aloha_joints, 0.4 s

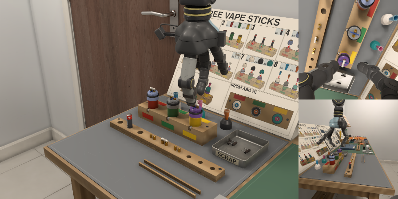R joints -1 34 14 108 -12 38 -1, 687 139 123, 3 2 -100, 92 40 3, 37, tips 0 -32 176, 30 123 159, 0 29 179, -30 124 157. Torso joints 499. Camera 145 -393 448, 54 73 -42, 79 -61 -3
[-0.022, 0.592, 0.247, 1.884, -0.212, 0.657, -0.020, 0.25, 0.000, -0.032, 0.176, 0.030, 0.123, 0.159, 0.000, 0.029, 0.179, -0.030, 0.124, 0.157, 0.499]

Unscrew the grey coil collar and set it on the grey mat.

[-0.237, 0.573, 0.054, 1.865, -0.053, 0.690, 0.623, 0.29, 0.000, -0.035, 0.176, 0.030, 0.125, 0.156, 0.000, 0.033, 0.179, -0.030, 0.124, 0.157, 0.499]
